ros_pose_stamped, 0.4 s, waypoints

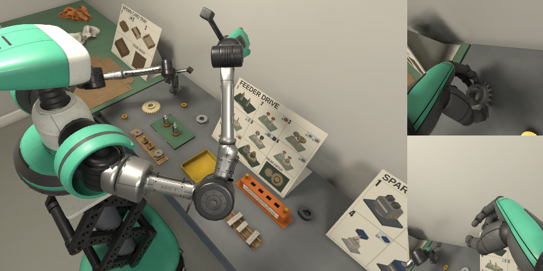R 493 -157 516, 17 77 -62, 98 -5 20, 10, tips 15 29 124, 15 64 125, 6 44 74, -10 41 66, -21 39 59. L 584 274 47, 1 -1 -100, -60 -80 0, 54, tips 15 -11 125, 25 -79 125, 4 -80 125, -10 -42 56, -22 -41 51. Base. Camera -30 -687 938, 43 51 -75, 76 -65 0
right_pose: {position: {x: 0.4931, y: -0.1566, z: 0.5157}, orientation: {x: -0.622, y: -0.649, z: -0.374, w: 0.227}}
right_gripper: {position: 0.0096}
right_thumb: {thumb_x: 0.0151, thumb_y: 0.0293, thumb_z: 0.1243}
right_index: {index_x: 0.0151, index_y: 0.0640, index_z: 0.1253}
right_middle: {middle_x: 0.0063, middle_y: 0.0438, middle_z: 0.0745}
right_ring: {ring_x: -0.0097, ring_y: 0.0406, ring_z: 0.0661}
right_little: {little_x: -0.0213, little_y: 0.0385, little_z: 0.0593}
left_pose: {position: {x: 0.5843, y: 0.2742, z: 0.0473}, orientation: {x: 0.949, y: -0.315, z: 0.006, w: 0.001}}
left_gripper: {position: 0.0536}
left_thumb: {thumb_x: 0.0155, thumb_y: -0.0109, thumb_z: 0.1246}
left_index: {index_x: 0.0251, index_y: -0.0795, index_z: 0.1253}
left_middle: {middle_x: 0.0044, middle_y: -0.0796, middle_z: 0.1248}
left_ring: {ring_x: -0.0104, ring_y: -0.0420, ring_z: 0.0561}
left_little: {little_x: -0.0218, little_y: -0.0410, little_z: 0.0510}
base: {forward: 0.0000, left: 0.0000, turn_left: 0.000}

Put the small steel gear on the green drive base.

right_pose: {position: {x: 0.4923, y: -0.1568, z: 0.5160}, orientation: {x: -0.622, y: -0.649, z: -0.375, w: 0.227}}
right_gripper: {position: 0.0095}
right_thumb: {thumb_x: 0.0152, thumb_y: 0.0294, thumb_z: 0.1242}
right_index: {index_x: 0.0156, index_y: 0.0643, index_z: 0.1252}
right_middle: {middle_x: 0.0062, middle_y: 0.0437, middle_z: 0.0745}
right_ring: {ring_x: -0.0097, ring_y: 0.0407, ring_z: 0.0662}
right_little: {little_x: -0.0211, little_y: 0.0385, little_z: 0.0587}
left_pose: {position: {x: 0.5602, y: 0.2527, z: 0.0969}, orientation: {x: 0.866, y: -0.500, z: 0.004, w: -0.001}}
left_gripper: {position: 0.0386}
left_thumb: {thumb_x: 0.0180, thumb_y: -0.0451, thumb_z: 0.1168}
left_index: {index_x: 0.0221, index_y: -0.0609, index_z: 0.1212}
left_middle: {middle_x: 0.0060, middle_y: -0.0624, middle_z: 0.1201}
left_ring: {ring_x: -0.0107, ring_y: -0.0422, ring_z: 0.0559}
left_little: {little_x: -0.0210, little_y: -0.0402, little_z: 0.0515}
base: {forward: -0.0001, left: -0.0001, turn_left: 0.000}
